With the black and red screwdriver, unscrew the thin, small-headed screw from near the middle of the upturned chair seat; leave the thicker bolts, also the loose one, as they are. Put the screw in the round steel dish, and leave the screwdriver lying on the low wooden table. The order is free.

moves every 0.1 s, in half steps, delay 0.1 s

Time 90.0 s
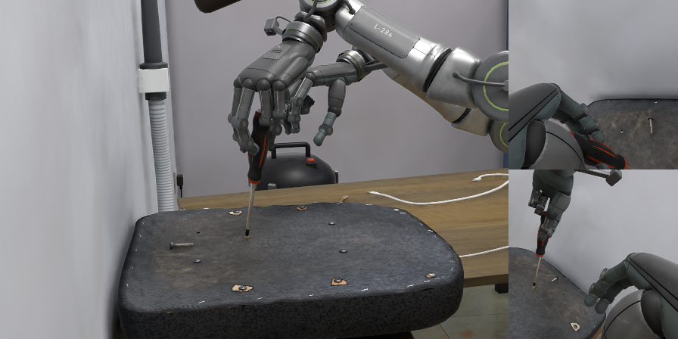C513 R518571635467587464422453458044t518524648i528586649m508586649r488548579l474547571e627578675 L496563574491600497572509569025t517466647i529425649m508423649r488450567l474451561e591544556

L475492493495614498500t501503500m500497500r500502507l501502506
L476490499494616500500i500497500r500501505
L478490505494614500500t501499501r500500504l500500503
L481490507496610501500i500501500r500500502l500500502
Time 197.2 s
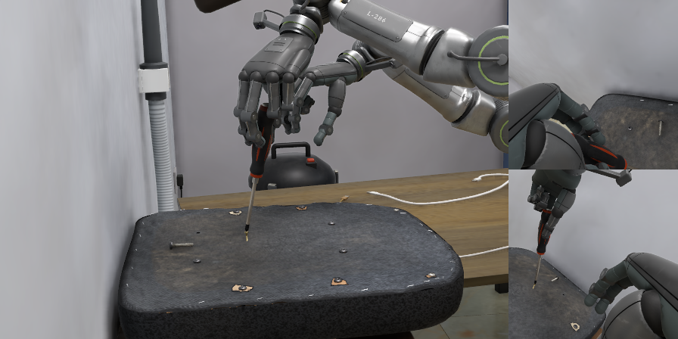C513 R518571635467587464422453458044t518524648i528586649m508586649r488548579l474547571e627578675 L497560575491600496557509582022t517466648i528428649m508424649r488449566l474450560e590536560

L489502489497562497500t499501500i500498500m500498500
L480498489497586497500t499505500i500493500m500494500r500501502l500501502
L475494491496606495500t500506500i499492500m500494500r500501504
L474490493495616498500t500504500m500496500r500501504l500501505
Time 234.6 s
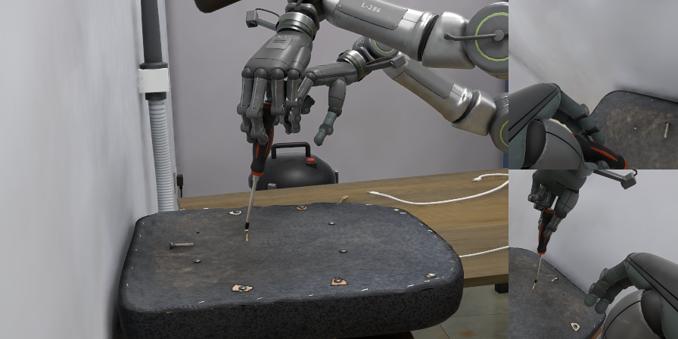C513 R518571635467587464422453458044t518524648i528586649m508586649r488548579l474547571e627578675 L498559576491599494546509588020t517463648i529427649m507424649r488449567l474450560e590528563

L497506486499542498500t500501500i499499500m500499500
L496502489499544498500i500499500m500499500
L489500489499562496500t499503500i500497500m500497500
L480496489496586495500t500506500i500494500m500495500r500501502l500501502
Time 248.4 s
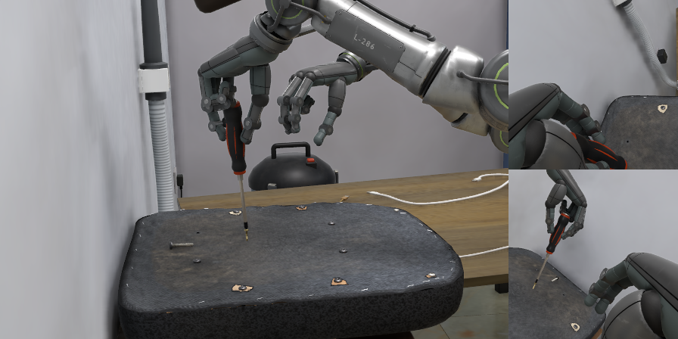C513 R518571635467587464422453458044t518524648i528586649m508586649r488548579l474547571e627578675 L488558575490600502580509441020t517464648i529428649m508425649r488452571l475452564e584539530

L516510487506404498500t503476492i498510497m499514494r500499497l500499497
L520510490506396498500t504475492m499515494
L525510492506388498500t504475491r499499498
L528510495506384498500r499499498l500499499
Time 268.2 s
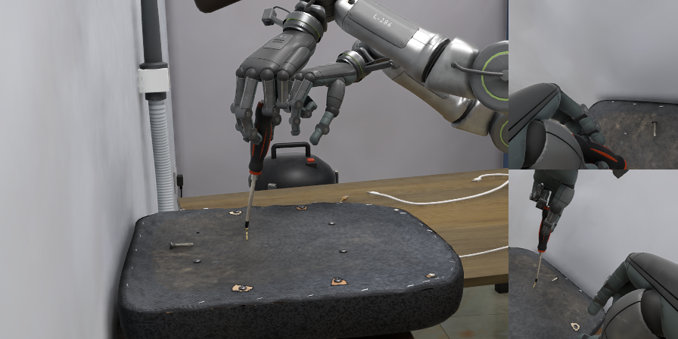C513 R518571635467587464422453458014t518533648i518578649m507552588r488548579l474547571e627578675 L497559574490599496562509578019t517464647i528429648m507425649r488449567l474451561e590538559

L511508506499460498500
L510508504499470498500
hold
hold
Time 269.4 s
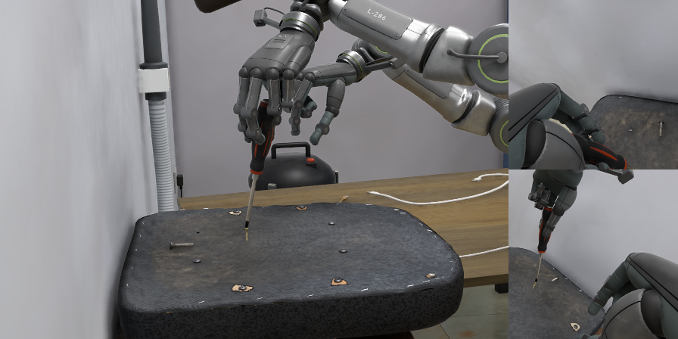C513 R518571635467587464422453458014t518533648i518578649m507552588r488548579l474547571e627578675 L497559575491599495557509582023t518465648i528427649m507423649r488449566l474451561e590535560

L489500489499566496500t499505500i500495500m500495500r500500501l500500501
L480498489496588495500t500506500i500493500r500501502l500501502
L475494491495606498500t500505500i500493500r500503507l501502506
L474490493495616498500t501501500i500496500r500502505l501502504
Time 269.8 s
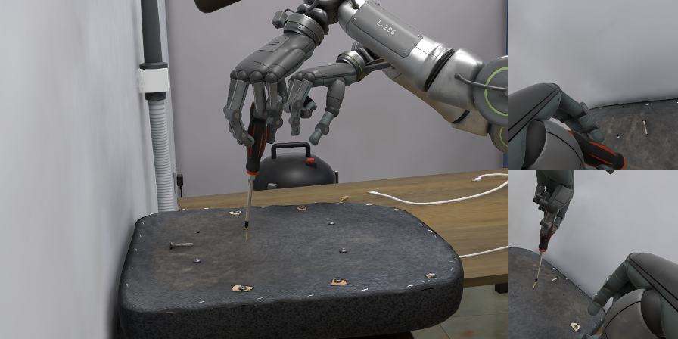C513 R518571635467587464422453458014t518533648i518578649m507552588r488548579l474547571e627578675 L495559573492600497583508556031t517469648i528422649m507420649r488449567l474451561e590545552

L476488499494618500500i500499500r500503505l501503504
L480488504494614502500r500501506l501502504
L484490509497608503500
L487494510499600503500
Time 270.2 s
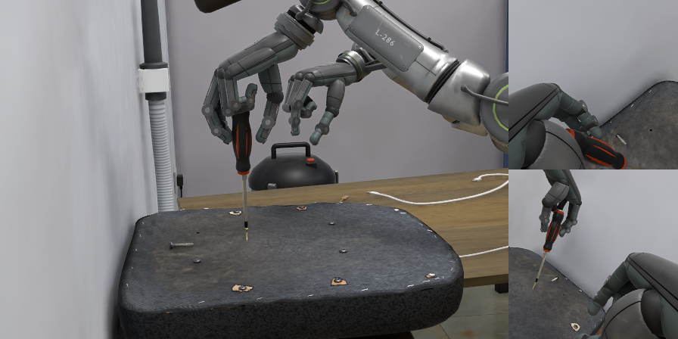C513 R518571635467587464422453458014t518533648i518578649m507552588r488548579l474547571e627578675 L490558573492600498599508490035t518471648i528418649m507418649r488453574l475454567e588547539

L489494511499594503500l500499501
L493494509500578504500r500500501l500499501
L498494505501548504500l500499501
L501494502
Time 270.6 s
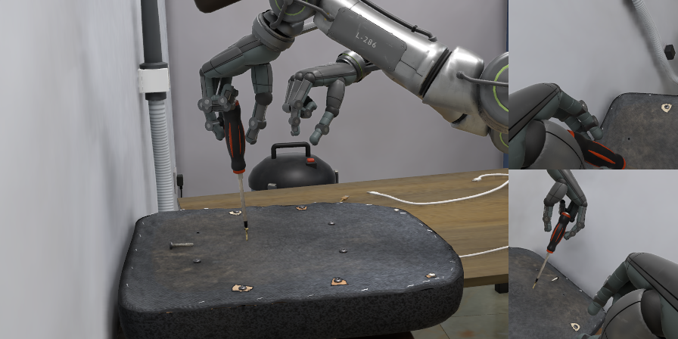C513 R518571635467587464422453458014t518533648i518578649m507552588r488548579l474547571e627578675 L488558575491600501578507438034t518470648i528418649m507418649r488452578l475454570e584539531

Ll500500501
hold
hold
Lt500498501i500501501m500503500
Lt500494501i500505501m500507500
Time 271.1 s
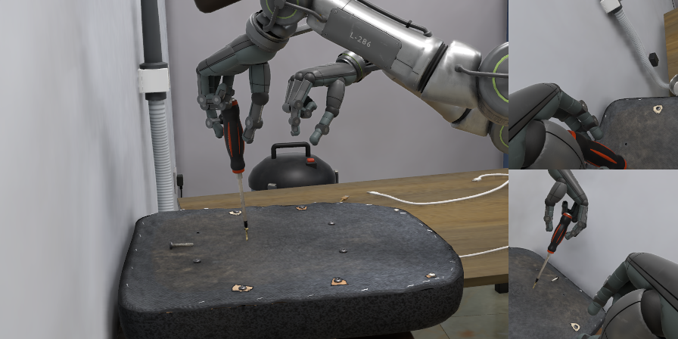C513 R518571635468587464422453458014t518533648i518578649m507552588r488548579l474547571e627578675 L487558576490599502572509431034t518470648i528418649m507418649r488452579l474454571e584537530

Lt500491500i500508500m500510500
Lt500494500i500506500m500505500
Lt500500499i500506499m500500499
Lt500493498i500502499m500504498
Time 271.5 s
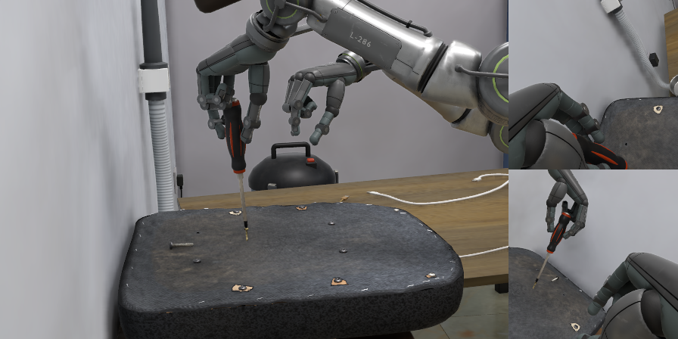C513 R518571635467587464422453458014t518533648i518578649m507552588r488548579l474547571e627578675 L487557576490599502572509431025t518467649i528425649m507424650r488452579l474454571e584537530

Lt501483495i499506498m500509496r500499497l501499498
Lt502473492i498509497m500513495r500500496l501499497
L504498500t502479494i498508498m500511496
L504500500r500500496l501500497
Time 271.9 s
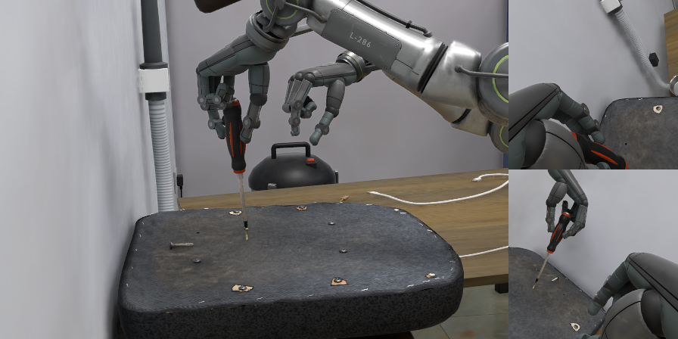C513 R518571635468587464422453458014t518533648i518578649m507552588r488548579l474547571e627578675 L487558576490599502572509431022t518465648i528426649m508424649r488452576l475453569e584537530

L506504498500486500500l501500497
L506506493502458499500r500500497
L509508490503432497500t502479494i499509497m499512496r500499497l500500497
L513510488503414497500t502477493i499510497m499513495r500499497
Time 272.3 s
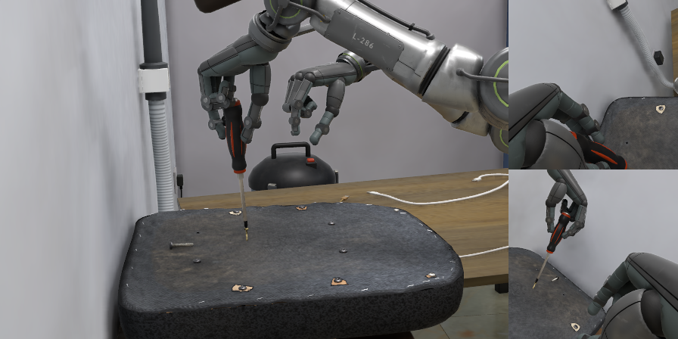C513 R518571635467587464422453458014t518533648i518578649m507552588r488548579l474547571e627578675 L488558575490599502578509437022t518464648i528426649m508424649r489452573l475453566e584540530

L517510489506402498500t504474491i498511496m499515494r500499497l500500497
L522508489506396498500t507473491m499515494r499499497l500499497
L525508492506388500500
L528508495504382500500t509473491r499499498
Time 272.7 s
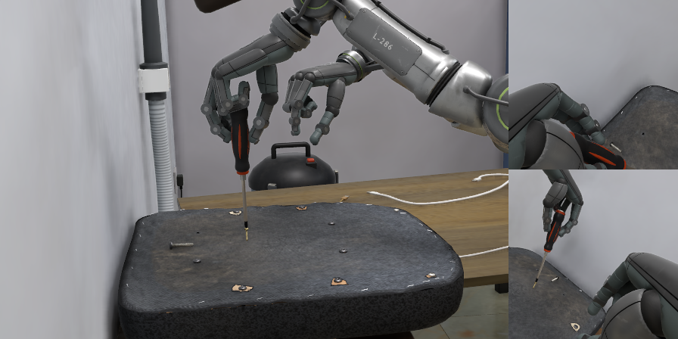C513 R518571635467587464422453458014t518533648i518578649m507552588r488548579l474547571e627578675 L490558573491600501599509487020t514464648i528428648m508424649r489451569l475452562e588548537

L531508503504382500500r500498499l500499499
L531508507503388501500
L530508511503394501500
L526508511501414502500
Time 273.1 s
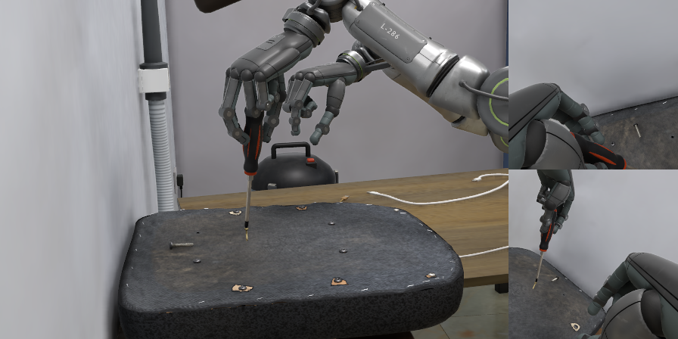C513 R518571635467587464422453458014t518533648i518578649m507552588r488548579l474547571e627578675 L494558573491600499584508553021t515464648i528427648m507424649r488449567l474451561e590546551

L518508508498448501500
L509506501
L504506499
L503506497499498498500
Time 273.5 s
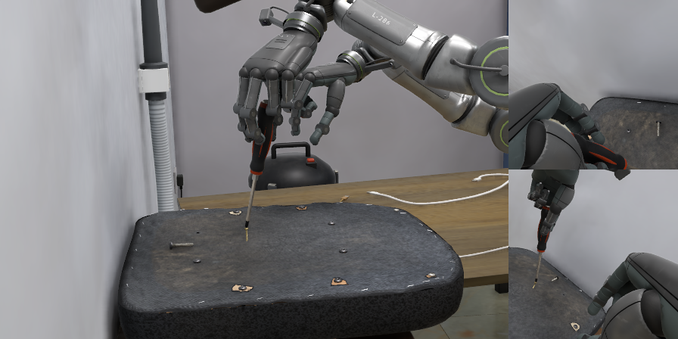C513 R518571635467587464422453458014t518533648i518578649m507552588r488548579l474547571e627578675 L497559574490599496559509581021t516464648i528427648m507424649r488449567l474451561e590537559

Lt509473491r499499499l500499500
hold
R497502493497504497500 L497506497499516498500t504486496i499506498m500508497
R491508482491510493500 L488506492499548496500t499500500i500501500m500500501r501501500l500501500
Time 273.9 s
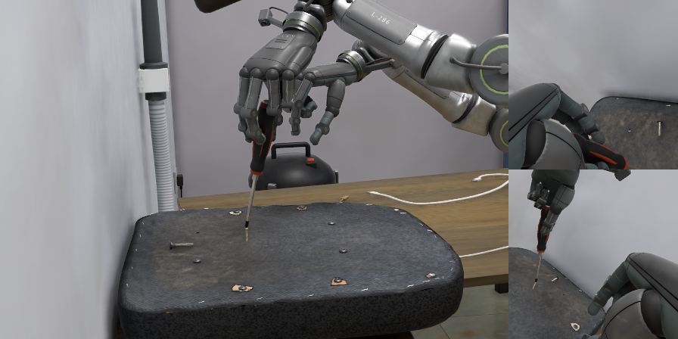C513 R518571635467587464422453458014t518533648i518578649m507552588r488548579l474547571e627578675 L498559574491599496558509581021t517464648i528427648m507425649r488448567l474450560e590537559

R484514472485514489500 L482504488496576495500t499500500i500499500m500499500
R477520458479522485500 L477504486496598495500t499500500m500499500
R470528447474528478500 L474500489495610498500t500500499i500499500m500499500
R468530442469532476500 L474494495493618499500t500501500i500499500m500498500
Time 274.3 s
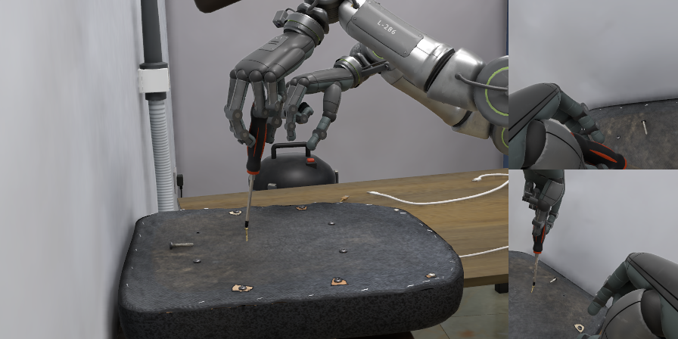C513 R515574631470586459417455467014t518533648i518578649m507552588r488548579l474547571e626579671 L495559573492600497584508554024t516466648i528425649m507424649r489449567l473451560e590545552

R467532440469534476500 L477490501494618500500t500505500i500496500m500495500r500500501l501500501
R468532442470534478500 L479488506494616502500t501505500i500494500r500501505l501500502
R469530445472532479500 L484488509497608503500t501503500r499501504l501502506
R473528448473528481500 L487490512499600503500t502501500i500498500r499502508l500501504
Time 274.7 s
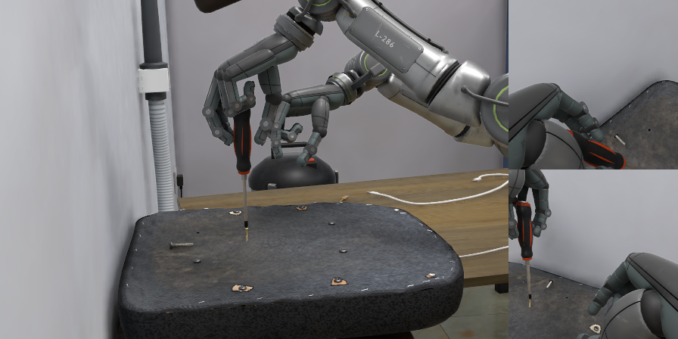C513 R509579620473582449407465492014t518533648i518578649m507552588r488548579l474547571e625579661 L490559574492600498599507487032t516470648i528421649m507419649r489450568l474451561e588547538

R474526452475528480500 L492490512499594503500l501503504
R472530447472530479500 L493490509500572504500r500501506l501501505
R464538432469534476500 L498492505501542504500t500499500r500500503l501501505
R460546417467534477500 Lr500500502
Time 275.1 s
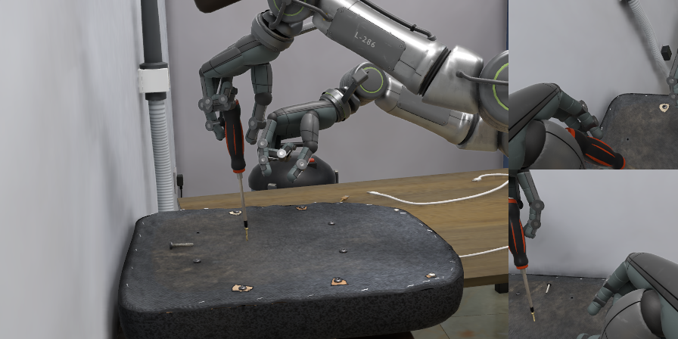C513 R504584611474576440404478514014t518533648i518578649m507552588r488548579l474547571e623578652 L488558576491600501577507436035t518471648i528418649m507418649r488452576l475454567e584538531

R457548405469530482500 Lr500500501
R461544408476522488500
R468538420484514493500
R479528442490510497500
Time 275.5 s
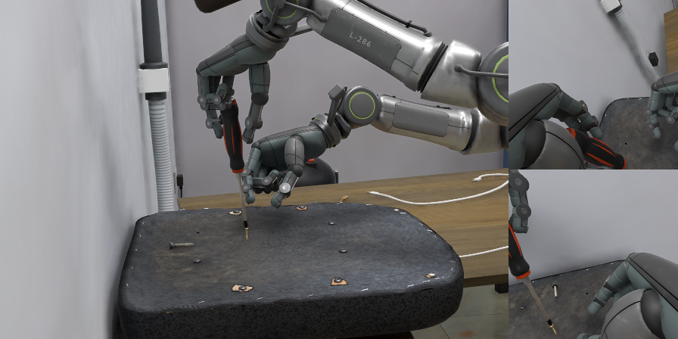C513 R496592595471567431406494533014t518533648i518578649m507552588r488548579l474547571e620573641 L487558576490600502572509431034t518470648i528419649m507418649r488452578l475454571e584537530

R486518460
R495508476
R499502487500502500500
hold
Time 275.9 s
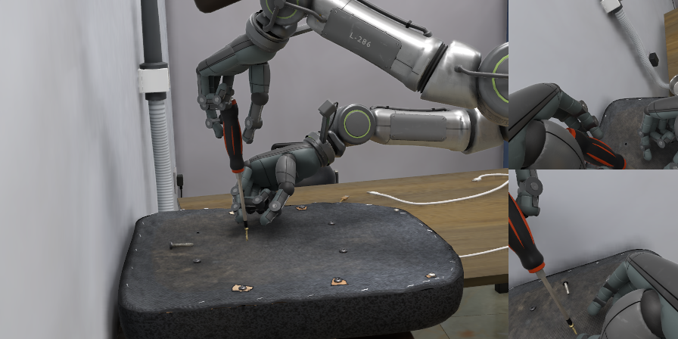C513 R492597586469564430407497537014t518533648i518578649m507552588r488548579l474547571e617567635 L487558576490599502572509431034t518470648i528419649m507418649r488452578l475454571e584537530

hold
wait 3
R503496503
R504494505
hold
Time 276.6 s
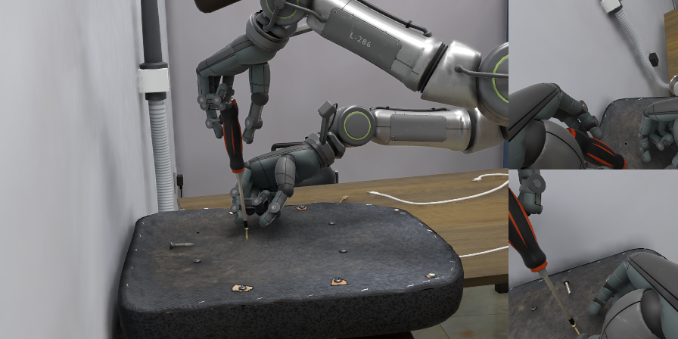C513 R492597586469564430408497538014t518533648i518578649m507552588r488548579l474547571e617567634 L487558576490600502572509431034t518470648i528419649m507418649r488452578l475454571e584537530

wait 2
R504498500t500501500i500499500 Li500499500m500501499
R503500497t500505500i500496500 Lt500496500i500503500m500504499
R501500491t500506500i500495500 Lt500493500i500506500m500508500
R498502486t500502500i500499500 Lt500490500i500510500m500510500
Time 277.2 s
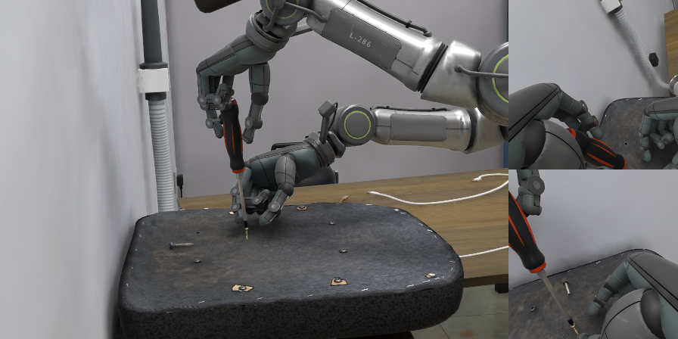C513 R492597586469564430408497538013t518534648i518577649m507552588r488548579l474547571e617567635 L487558576490600502572509431033t518469648i528419649m507419649r488452578l475454571e584537530

R497502482t501508498i501493498m500500499r500500499l500500499 Lt500496500i500504500m500504500
R496504480t500502500i500498500m500500501l501500500 L509498505497500503500t500501500i500504501m500499500
R496502480t500505499i500495499m500500499l501500499 L513500512492498507500t500494498i499501499m500504498
R498500484t500508498i501492498m500500497r500500497l501500497 L517502517489496509500t501484496i499507498m500509497r500500497l500499498
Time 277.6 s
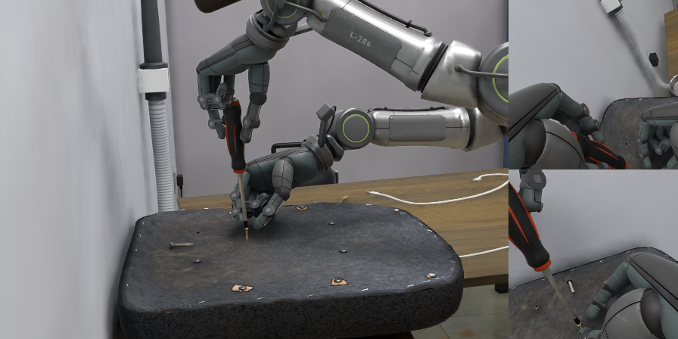C513 R491598583469564430408497538002t518541647i519571648m507552588r488548578l474547571e616564633 L487557576490599502572509431023t518465649i528426649m507424650r488452578l475454571e584537530

R500500489t500498500i500501500m500500501r500500501l500500501 L518502519489494509500t502474492i498510496m500514495l501500497
R501500493m500500501r500500501l500500501 L517500517490496508500t503472490i498512496m500514494r500500496l501499497
R500498496i499506502m500500502 L514502514492498507500m499515494r500500497l501499497
L510502509r500500497l501499497
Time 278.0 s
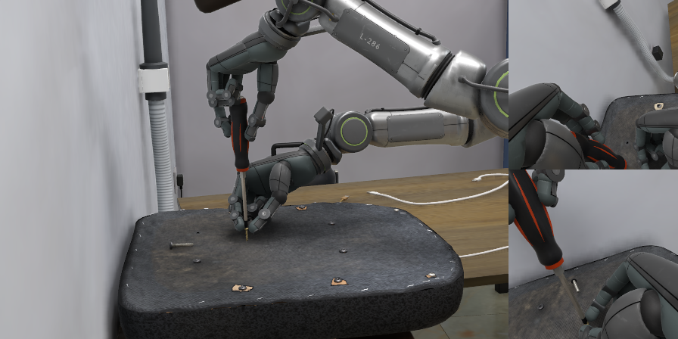C513 R490598581469564430408497538001t518542647i519570648m507552588r488548578l475547571e614560631 L490558578484599496573509433019t518463648i528427649m508425649r488452576l475453568e585543533

Lt502474491r500500497l500499497
Lr500499497l500500497
hold
Lr500499497l500499497
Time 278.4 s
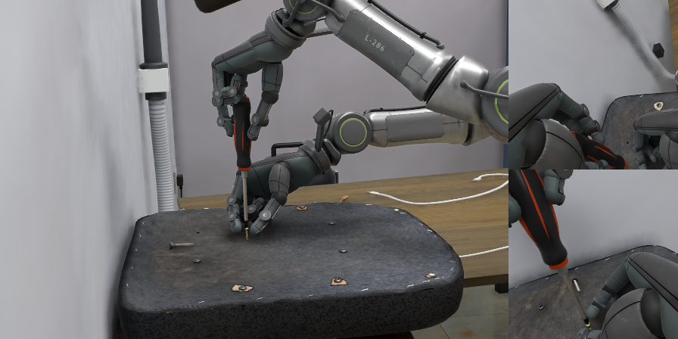C513 R490599580469564430408497538005t518539648i519572649m507552588r488548578l475547571e614559631 L491558579482598494573509432018t518462648i528427649m507425649r488451571l475452564e586545534

hold
Lt502475491r500499497
R507496501 Ll500499499
hold
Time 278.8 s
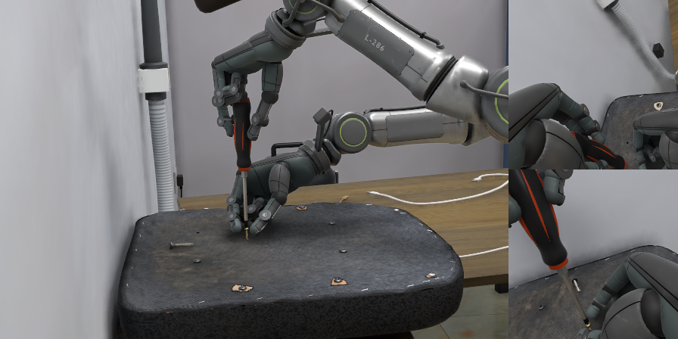C513 R490599580469564430408497538005t518539648i519572649m507552588r488548578l475547571e614559631 L491558579482598494573509432019t518462648i528427649m507425649r488450568l474451561e586545534

Lr499499498l500499499
hold
hold
Rt500503500i500496500
Rt500505500i501495500
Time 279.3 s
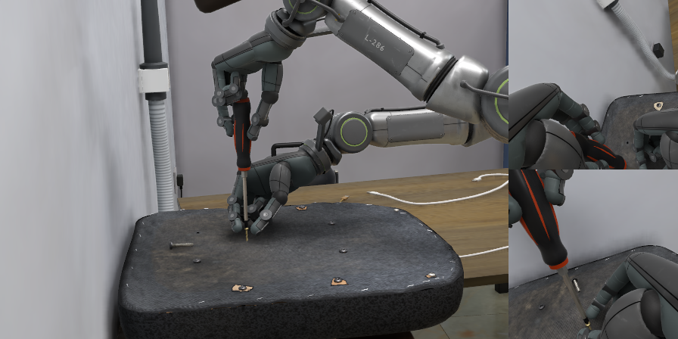C513 R490599580469564430408497538005t518539648i519572649m507552588r488548578l475547571e614560631 L491558579482598494573509432019t518462648i528427649m507425649r488449567l474450560e586545534

Ri501494500
Rt500504500i501494500
Rt499503500i500495500
Rt499500500i500498499
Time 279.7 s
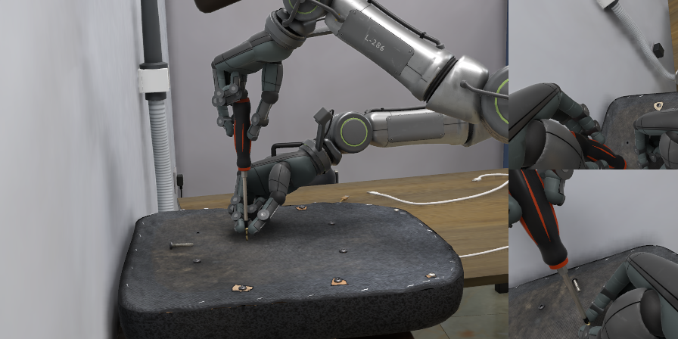C513 R490599580469564430408497538000t518544648i520566650m507552588r488548578l475547571e614560631 L491558579482598494573509432019t518462648i528427649m507425649r488449566l474450560e586545534

Rt501510496i502488495m500500498r500500498l500500499
Rt503521492i504478490m500500496r500500496l500500497
Rt503528488i505472486l501500497
Rt504526489i505473487m500500496r500500496l501501497
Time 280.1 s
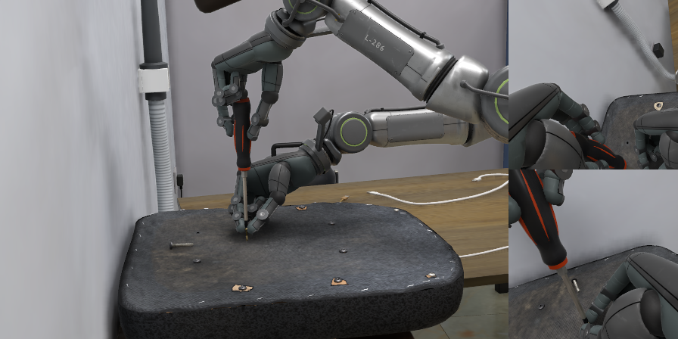C513 R490599581469564430408497538000t517546647i520564649m507552586r488548576l475547569e614560631 L491558579482598494573509432019t518462648i528427649m507425649r488449566l474450560e586545534

R506498498t505526489m500500496r500500497l501501497
Rt506513494i503481491m500500496r500500497
Rt506508497i502486494m500500496r500500497l500500497 L501500497
R508500493t505492504i498506502m500500507r500500506l500499505 L502500499
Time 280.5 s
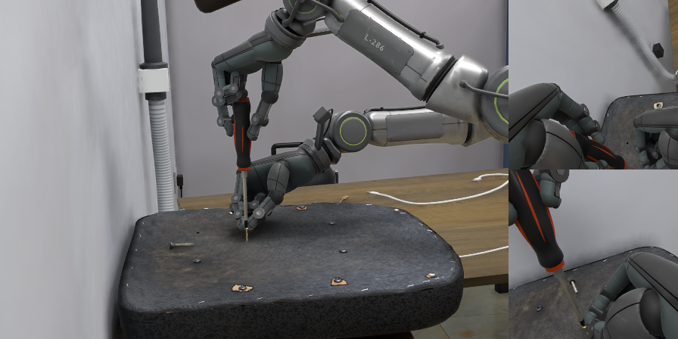C513 R490598581469564430408497538000t513555644i521560648m507552581r489548572l475548565e614560631 L491558579482598494573509432018t518462648i528427649m507425649r488449566l474450560e586545534

Rt505495504
Rt505493504
R503494501t505499500i501495498m500500501r499501501l500500501 L502500499
Rt505505498i502491497m500500497r499501498l500500498
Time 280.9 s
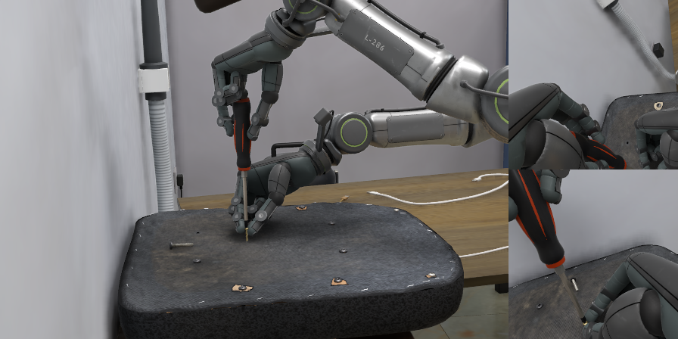C513 R490599581469564430408497538000t515547648i519566650m507552588r489548578l475547570e614560631 L491558579482598494573509432018t518462648i528427649m507425649r488449566l474450560e586545534

Rt503509497i502489497m500500496r500500497l500500497 L502500499
R504492500t503512497i501492498m500500496r500500496
Rt503513497i501493498m500500497l501501498
R505496496t504505499r500501497l500501498
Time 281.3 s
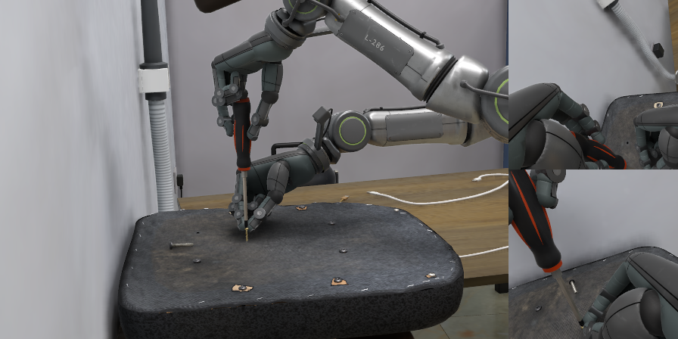C513 R490598582469564430408497538000t515551646i520560648m507552584r488548575l474547568e614560632 L491558579482598494573509432018t518462648i528427649m507425649r488449566l474450560e586545534

Rt504501500i501497499r500501499
R504496500 L502500499
R504496500t504499499i501498499m500500501r500500501l501500501
Rt503499499i501499500
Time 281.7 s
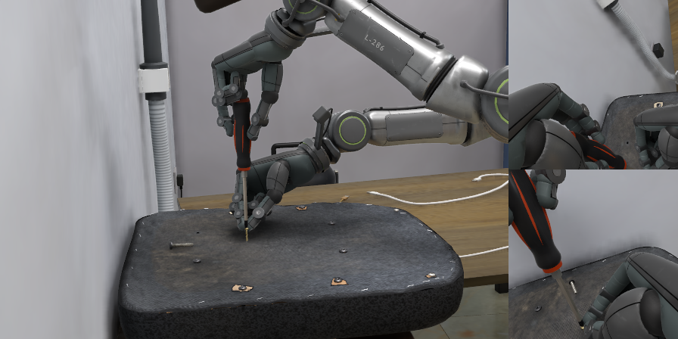C513 R490598582469564430408497538000t515552646i521560648m507552582r488549573l474548566e614560632 L491558579482598494573509432018t518462648i528427649m507425649r488449566l474450560e586545534

hold
Rt502499499i501500500
R505496502t502498500i501501500
Rt501498499
hold
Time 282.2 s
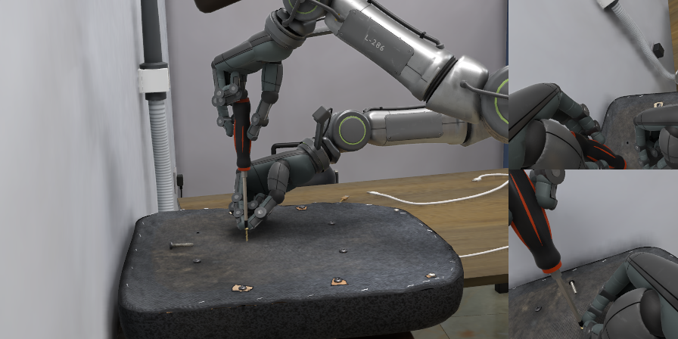C513 R490598582469564430408497538000t516550645i522561649m507552583r488549574l475548567e614560632 L491558579482598494573509432018t518462648i528427649m507425649r488449566l474450560e586545534

R504498500 L502500499
Rt500501499i501499499
Rt501499500i501501500
Rt500492501i500507501m500500503r500500502l500499502
Rt500486502i499514502m500500505l500500502
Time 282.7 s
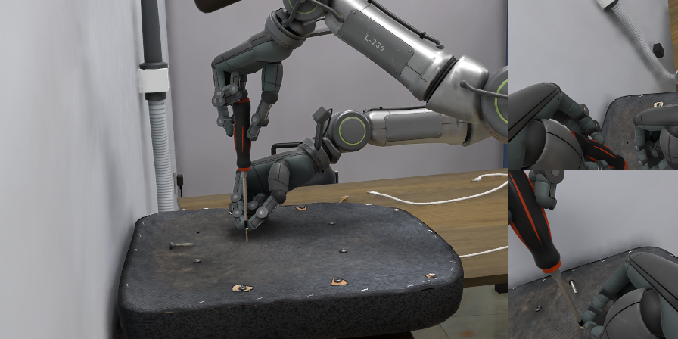C513 R490598582469564430408497538000t516548644i523562648m507552583r488549574l475548567e614560632 L491558579482598494573509432018t518462648i528427649m507425649r488449566l474450560e586545534

Rt500488503i498514502r500500502l500500502
Ri498508501r500500502l500500502
Rt501499501i498502500r500500502
Ri498499499
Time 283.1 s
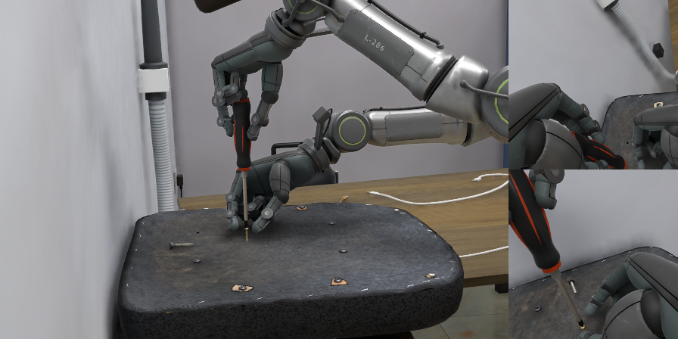C513 R490598582469564430408497538011t516535647i521576651m507552588r488549576l474547569e614560632 L491558579482598494573509432018t518462648i528427649m507425649r488449566l474450560e586545534

Rt501502500i498498499r500499501
Rr500499501
Rt500502501
Rt500501501
Rm499495499
Rt500501500i499499500m499498503
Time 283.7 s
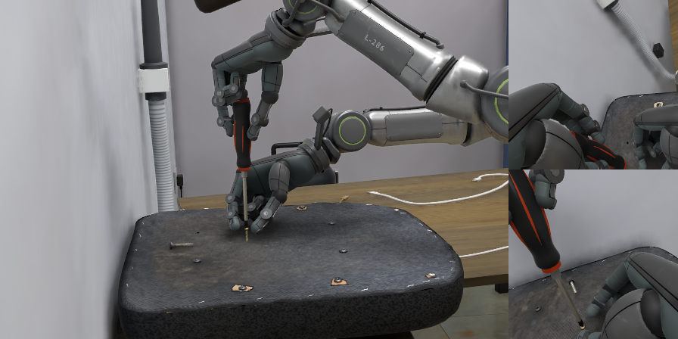C513 R490598582469564430408497538008t517537648i519574650m507552588r488548579l474547570e614560632 L491558579482598494573509432018t518462648i528427649m507425649r488449566l474450560e586545534

Rm500499504
Rm500500505
Rm500499504
Rm500499503
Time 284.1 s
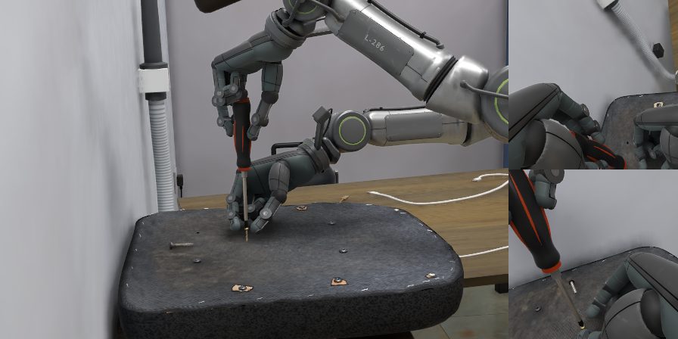C513 R490598582469564430408497538005t517538648i518573650m507549593r488548579l474547570e614560632 L491558579482598494573509432018t518462648i528427649m507425649r488449566l474450560e586545534

Rm500499503
Rm500499503 Lt501475491i499510496m500516493r500499500
Rm500499503
Rm500499503
Rm500499503
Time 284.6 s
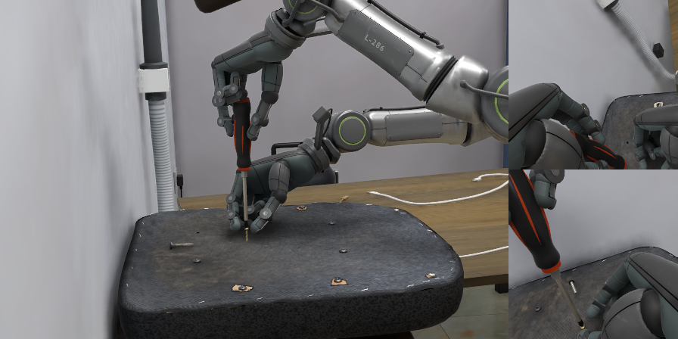C513 R490598582469564430408497538004t517538648i518573650m507547597r488548579l474547570e614560632 L491558579482598494573509432018t517462648i529428648m508425649r488449567l474450560e586545534

Rm500499503
Rm500499503
Rm500499503
Rm500496500
Rm499502506
Rm499503507
hold
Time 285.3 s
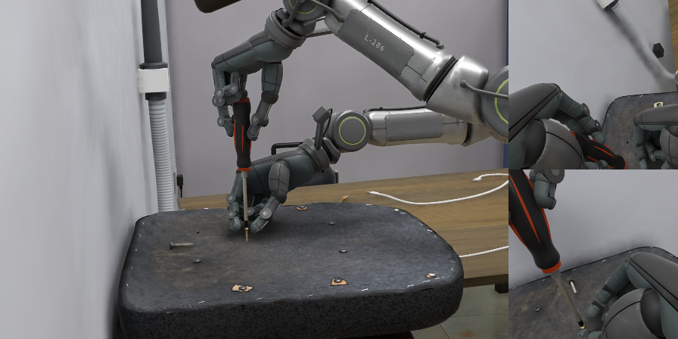C513 R490598582469564430408497538003t517538648i518573650m507545605r488548579l474547570e614560632 L491558579482598494573509432018t517462648i529428648m508425649r488449567l474450560e586545534

Rm500501505
Rm500500504
Rm500500504
Rm500500504
Rm500500504
Rm500500504
Rm500500504 Lt503475491i498509498m499517493
Rm500500504
